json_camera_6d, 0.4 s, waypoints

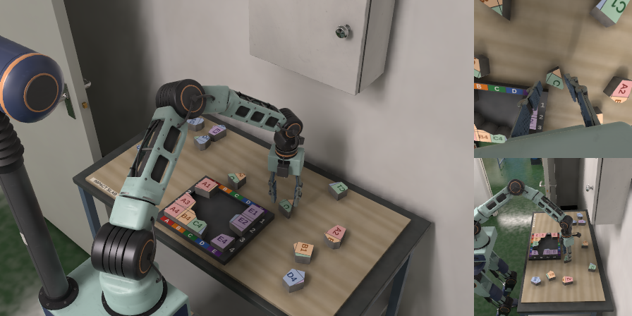R 146 119 1701, 4 76 65, 96 15 -23, 57. Base. Camera 2094, -3 -76 -65
{"arm": {"position": [0.146, 0.119, 1.701], "rotation": [0.277, -0.635, 0.721, 0.960, 0.155, -0.232], "gripper": 0.057}, "base": [0.000, 0.000, 0.000]}

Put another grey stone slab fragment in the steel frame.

{"arm": {"position": [0.147, 0.130, 1.710], "rotation": [0.277, -0.636, 0.720, 0.960, 0.154, -0.233], "gripper": 0.035}, "base": [0.000, 0.000, 0.000]}
